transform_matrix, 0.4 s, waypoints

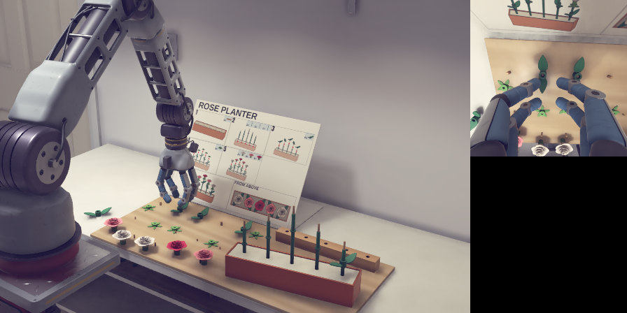R 769 95 64, -1 0 -100, 7 -100 0, 24, tips 18 -20 147, 18 20 147, -18 20 147, -18 -20 146. Base. Camera -416 -927 802, 76 53 -37, 57 -82 0
matrix: 0.998 0.070 -0.006 0.769 0.070 -0.998 -0.005 0.095 -0.007 0.004 -1.000 0.064; gripper: 0.024; thumb: 0.018 -0.020 0.147; index: 0.018 0.020 0.147; middle: -0.018 0.020 0.147; ring: -0.018 -0.020 0.146
base: 0.000 0.000 0.000

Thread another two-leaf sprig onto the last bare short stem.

matrix: 1.000 0.009 -0.003 0.770 0.009 -1.000 0.002 0.106 -0.003 -0.002 -1.000 0.060; middle: -0.018 0.019 0.146; ring: -0.018 -0.020 0.147
base: 0.000 0.001 0.000
